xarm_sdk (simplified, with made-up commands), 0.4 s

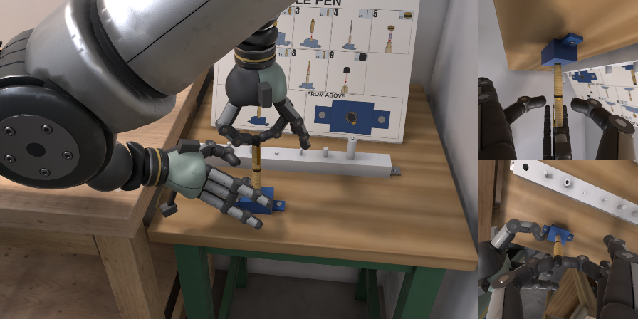R 342 -434 963, 2 0 -100, 20 -98 0, 9, tips 0 -15 129, 23 78 145, 0 12 130, -23 77 145. L 334 -412 909, 29 -88 -37, 96 28 9, 35, tips 0 27 129, 23 -101 131, 0 -25 131, -23 -101 131. Base. Camera -276 -383 1405, 79 -3 -61, -6 -100 -4
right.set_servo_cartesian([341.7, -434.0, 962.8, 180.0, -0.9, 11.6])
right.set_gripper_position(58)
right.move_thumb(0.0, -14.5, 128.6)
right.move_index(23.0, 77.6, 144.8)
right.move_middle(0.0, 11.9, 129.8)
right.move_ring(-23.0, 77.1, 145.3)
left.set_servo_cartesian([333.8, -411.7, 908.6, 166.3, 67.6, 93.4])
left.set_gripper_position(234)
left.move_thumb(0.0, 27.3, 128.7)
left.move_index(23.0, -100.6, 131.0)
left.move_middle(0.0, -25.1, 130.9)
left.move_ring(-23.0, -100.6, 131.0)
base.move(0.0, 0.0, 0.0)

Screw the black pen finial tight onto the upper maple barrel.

right.set_servo_cartesian([340.4, -435.2, 961.6, 180.0, -0.8, 11.6])
right.set_gripper_position(84)
right.move_thumb(0.0, -16.7, 128.3)
right.move_index(23.0, 77.3, 145.0)
right.move_middle(0.0, 14.0, 129.3)
right.move_ring(-23.0, 76.7, 145.4)
left.set_servo_cartesian([334.2, -411.8, 908.4, 166.3, 67.6, 93.5])
left.set_gripper_position(232)
left.move_thumb(0.0, 27.2, 128.7)
left.move_index(23.0, -103.6, 128.0)
left.move_middle(0.0, -25.0, 130.9)
left.move_ring(-23.0, -103.6, 128.1)
